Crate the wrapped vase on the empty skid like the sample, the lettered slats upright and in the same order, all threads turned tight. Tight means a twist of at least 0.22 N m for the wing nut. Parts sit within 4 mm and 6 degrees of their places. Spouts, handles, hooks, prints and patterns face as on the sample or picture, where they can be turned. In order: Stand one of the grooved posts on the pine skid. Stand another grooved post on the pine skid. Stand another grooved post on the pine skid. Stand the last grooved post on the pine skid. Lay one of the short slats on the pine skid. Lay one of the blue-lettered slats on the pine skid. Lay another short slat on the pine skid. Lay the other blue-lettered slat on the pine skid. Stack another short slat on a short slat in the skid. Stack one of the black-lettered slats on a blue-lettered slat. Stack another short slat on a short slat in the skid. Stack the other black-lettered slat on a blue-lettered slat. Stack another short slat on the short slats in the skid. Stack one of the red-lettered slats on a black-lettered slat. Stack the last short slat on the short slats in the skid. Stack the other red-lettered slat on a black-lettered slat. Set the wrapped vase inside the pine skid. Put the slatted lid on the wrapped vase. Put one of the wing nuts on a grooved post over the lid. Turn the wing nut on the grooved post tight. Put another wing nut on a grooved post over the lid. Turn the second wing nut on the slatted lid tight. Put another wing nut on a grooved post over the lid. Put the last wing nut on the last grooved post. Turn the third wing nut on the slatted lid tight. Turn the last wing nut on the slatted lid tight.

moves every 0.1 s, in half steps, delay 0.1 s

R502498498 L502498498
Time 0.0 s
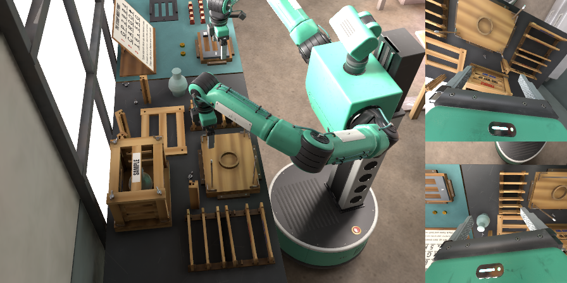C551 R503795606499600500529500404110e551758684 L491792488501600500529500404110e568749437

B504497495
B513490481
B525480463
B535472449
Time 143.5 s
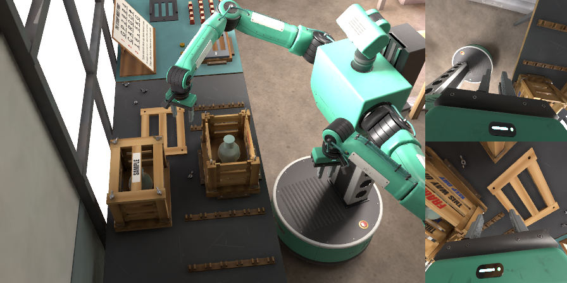C551 R464831544499600499407500535061e512768625 L589809457500600500401500489024e658774397

R422540549500458500500
R427548546500462502500
R444558535500468502500
R462560525502474502500
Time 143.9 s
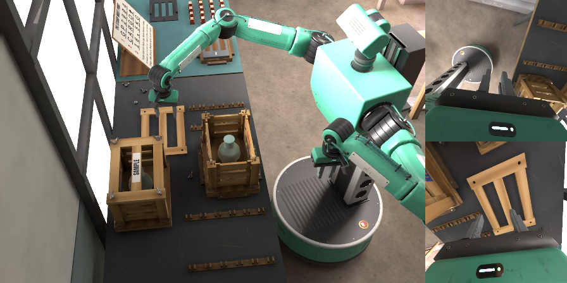C551 R447840555500600499400500505061e509777624 L589809457500600500401500489024e658774397

R479550514502482502500
R493534507500490500500
R500518502500496500500
hold
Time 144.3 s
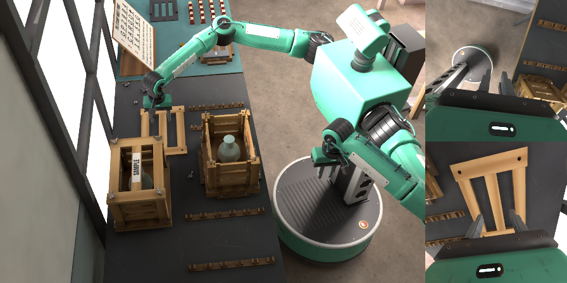C551 R441852558501600500400501490061e508785622 L589809457500600500401500489024e658774397

hold
hold
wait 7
R504498501
hold
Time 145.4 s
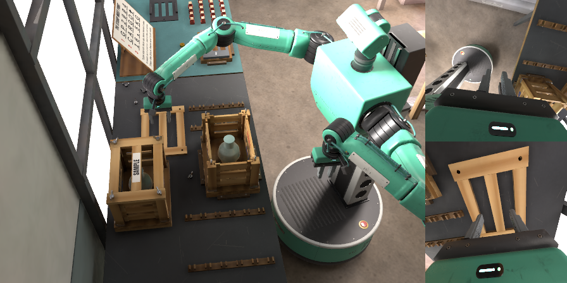C551 R441852558500600500400500490061e508784622 L589809457500600500401500489024e658774397

hold
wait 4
R502514500
R502532500
R502552500
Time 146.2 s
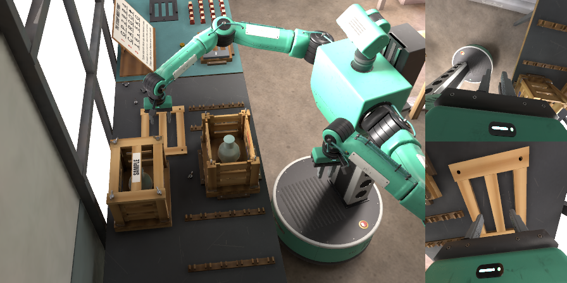C551 R441853558500600500400500490061e507785622 L590809457500600500401500489024e658774397

R502562500e497528487
R502560500
R502550502
R504536503
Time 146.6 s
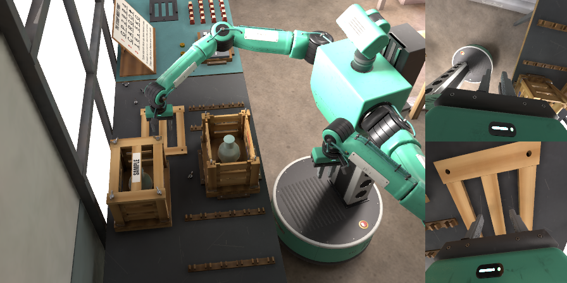C551 R441866558500600500400500490061e507790621 L589809457500600500401500489024e658774397

R504524503
R502510502
hold
R502498500
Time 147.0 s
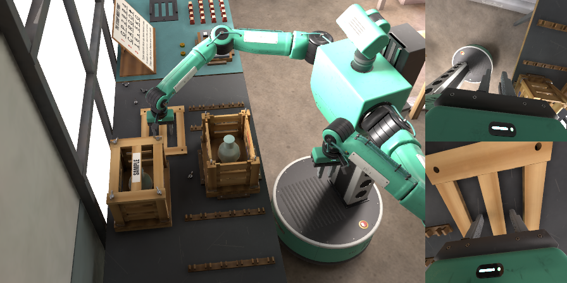C551 R441872558500600500400500490061e507794620 L589809457500600500401500489024e658774397

R502498500500500500460
R502498500500500500460
R502498500500500502460
R502498502500500502466
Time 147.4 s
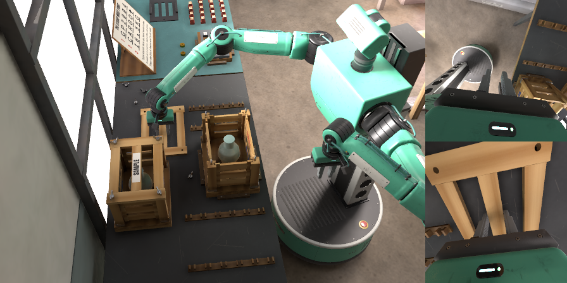C551 R441872558500600500400500490033e507794620 L589809457500600500401500489024e658774397

hold
hold
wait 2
R502476500
R502450500
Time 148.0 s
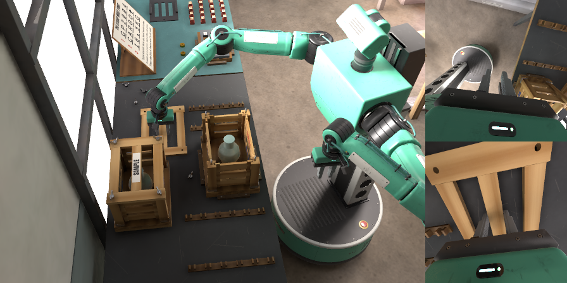C551 R441871558500600500400500490033e507793621 L589809457500600500401500489024e658774397

R502418502
R502398502
R502388500
R502388500
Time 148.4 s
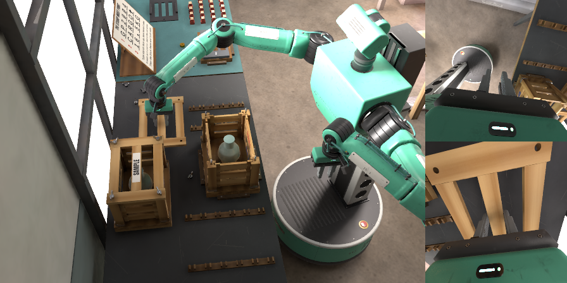C551 R441850558499600500400499490033e508784623 L589809457500600500401500489024e658774397

R500388500e507450487
R502388498e508450483
R512390492e510452484
R522398482e508456479
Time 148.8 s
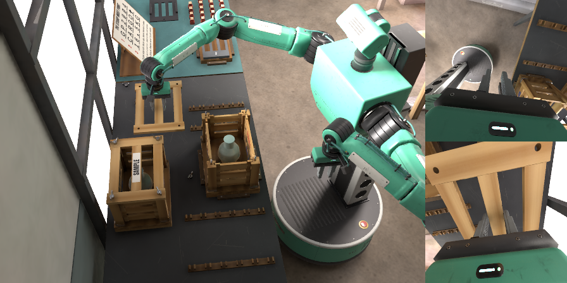C551 R442827557499600500400499490033e510772622 L589809457500600500401500489024e658774397

R538412463e509460477
R556432446e507466475
R569460435500498498500e509476477
R574482428e507482475
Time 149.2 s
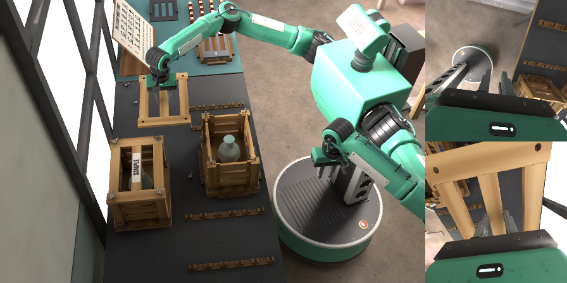C551 R451812548499600500400499490033e512765619 L589809457500600500401500489024e658773397

R577498424
R579502424
R579504424498500500500
R579504426
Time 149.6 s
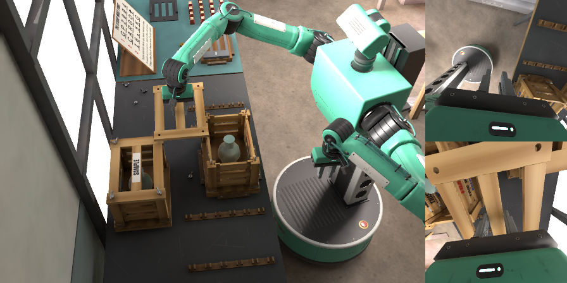C551 R470813529500600500401500490033e513761612 L589809457500600500401500489024e658773397

R579504426
R577504426e507490446
R579504426e510488443
R578502428
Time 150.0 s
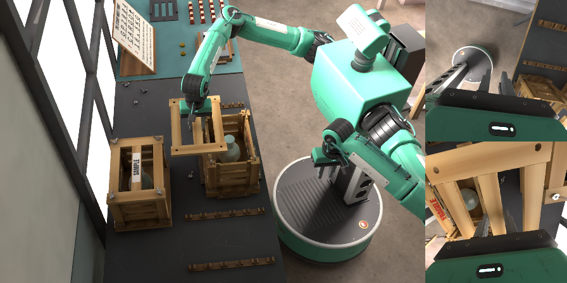C551 R487814512500600500401500490033e514759601 L589809457500600500401500489024e658774397

R571502433
R564502440
R548502457
R532500472
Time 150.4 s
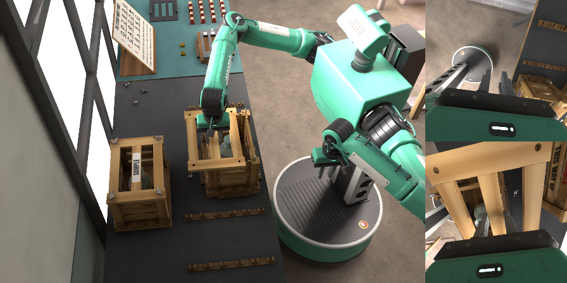C551 R499815499500600500401500489033e516758592 L590809457500600500401500489024e658774397

R517498489
hold
hold
R502496502
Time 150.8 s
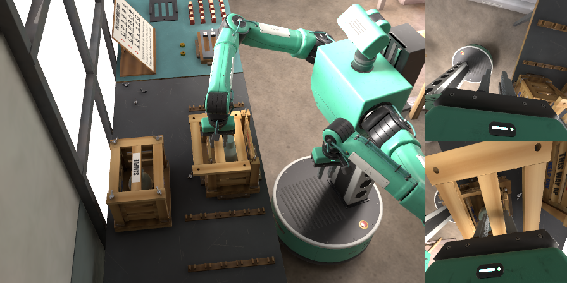C551 R502816497500600500401500490033e517758589 L589809457500600500401500489024e658773397

hold
hold
hold
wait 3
R501496504
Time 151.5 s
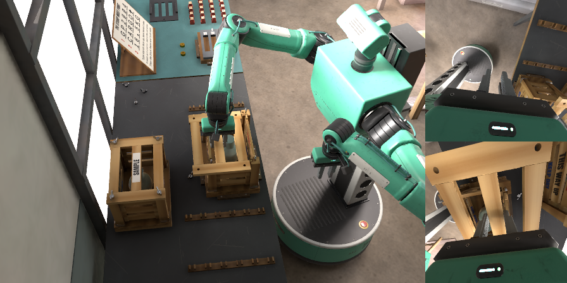C551 R502816497500600500401500490033e517758589 L589809457500600500401500489024e658773397

hold
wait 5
R512498519
R523498535
R534496552
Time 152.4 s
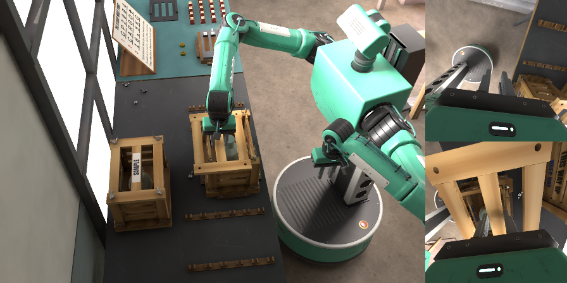C551 R504816500500600500401500490033e516757593 L589809457500600500401500489024e658773397

R543496560e499482553 L501498504
R540504555
R532510543
R517514524502500498500
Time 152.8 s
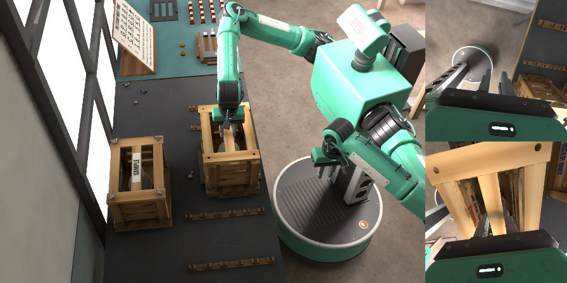C551 R512817510500600499401499489033e516755602 L590809457500600500401500489024e658773397

R506514509
R502514502
R500510502
R502504502
